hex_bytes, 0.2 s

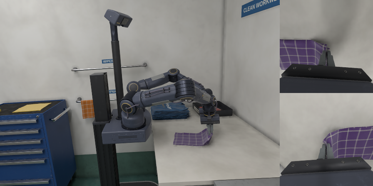R 419 542 1107, 10 99 6, -97 8 24, 3. L 450 540 1230, 5 99 -10, 97 -8 -23, 4. Base. Camera 1420, -1 22 98, 100 7 0

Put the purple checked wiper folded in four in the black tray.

7EE84970185B7FE806F8F7D97AE70878A7FF7FCFA5800800800
